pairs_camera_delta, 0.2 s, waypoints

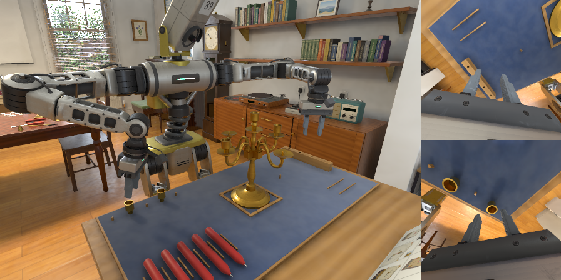R -241 151 739, -20 91 36, -7 35 -93, 43. L 398 -32 941, 1 94 35, -99 -3 13, 43. Base. Camera 1316, -1 -94 -35

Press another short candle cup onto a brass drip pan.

R: position x=-14 y=+17 z=+5 rotation rx=-0.5 ry=+0.5 rz=+0.0 | L: position x=+0 y=+0 z=+0 | base forward=+0 left=+0 turn_left=+0.0
